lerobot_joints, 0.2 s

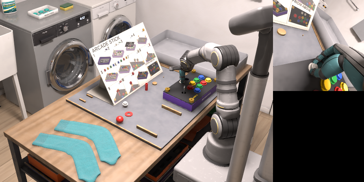R joints 38 13 4 111 -41 24 55, 435 -295 76, 1 -4 -100, 55 -83 4, 12, tips 13 25 105, 18 50 106, 3 50 105. Torso joints 500. Base. Camera -305 1063 1023, 50 -66 -55, -79 -61 1
{"j1.pos": 38.3, "j2.pos": 13.3, "j3.pos": 4.4, "j4.pos": 111.3, "j5.pos": -40.7, "j6.pos": 23.7, "j7.pos": 55.1, "grip.pos": 15, "thumb_x.pos": 12.6, "thumb_y.pos": 25.2, "thumb_z.pos": 104.7, "index_x.pos": 18.0, "index_y.pos": 49.9, "index_z.pos": 105.8, "middle_x.pos": 3.3, "middle_y.pos": 49.9, "middle_z.pos": 104.7, "t1.pos": 499.9, "forward.pos": 0.0, "left.pos": 0.0, "turn_left.pos": 0.0}

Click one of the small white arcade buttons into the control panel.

{"j1.pos": 36.8, "j2.pos": 15.1, "j3.pos": 2.8, "j4.pos": 112.1, "j5.pos": -43.9, "j6.pos": 21.8, "j7.pos": 58.7, "grip.pos": 0, "thumb_x.pos": 14.2, "thumb_y.pos": 36.8, "thumb_z.pos": 101.5, "index_x.pos": 17.4, "index_y.pos": 39.7, "index_z.pos": 102.2, "middle_x.pos": 3.5, "middle_y.pos": 48.3, "middle_z.pos": 104.4, "t1.pos": 499.6, "forward.pos": 0.0, "left.pos": 0.0, "turn_left.pos": 0.0}
